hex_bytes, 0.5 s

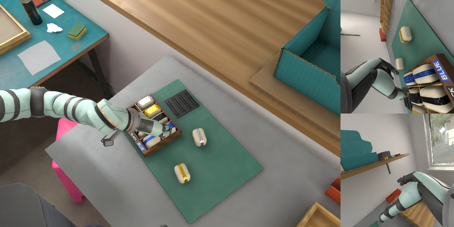R 8 464 90, 38 45 81, 92 -12 -37, 81, tips 13 -10 103, 18 89 104, 3 90 105. L -77 784 481, 22 79 58, -93 -2 37, 29, tips 12 -10 104, 13 -68 105, 5 -36 62. Base. Camera 863, -5 83 56, 100 6 0

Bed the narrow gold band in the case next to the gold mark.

7FD8047FD800800800000800800800800800800800800800A334FB6305157E2452A32800800800800800800800800800800800800
